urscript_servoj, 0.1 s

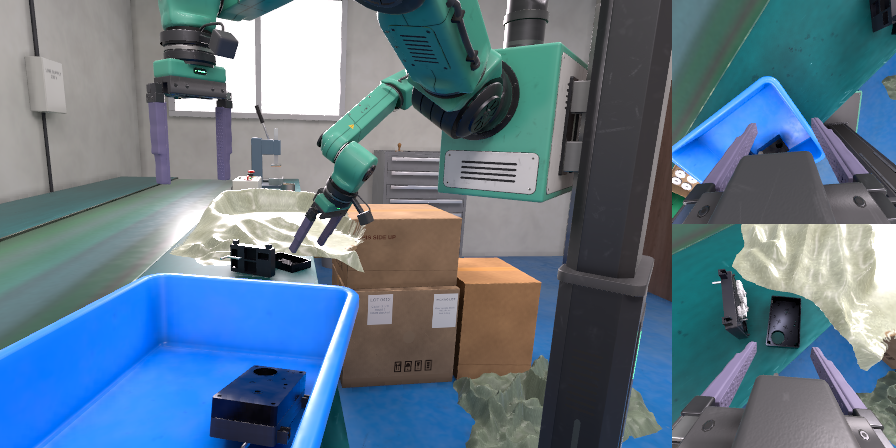R joints 112 -4 -126 91 -106 56 -75, 464 57 68, 57 -1 -82, -2 -100 0, 80. L joints 34 117 -23 119 116 -91 16, 331 428 254, 0 0 -100, 0 -100 0, 80. Torso joints 694. Camera -173 752 302, 61 -76 -20, -78 -63 2
servoj([1.9498, -0.0645, -2.2067, 1.5834, -1.8578, 0.9791, -1.3119]) # right
rq_move(0) # right
servoj([0.5994, 2.0445, -0.4032, 2.0784, 2.0279, -1.5893, 0.2800]) # left
rq_move(0) # left
set_torso([0.694])

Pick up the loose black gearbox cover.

servoj([1.9408, -0.0685, -2.2111, 1.5717, -1.8610, 0.9752, -1.3145]) # right
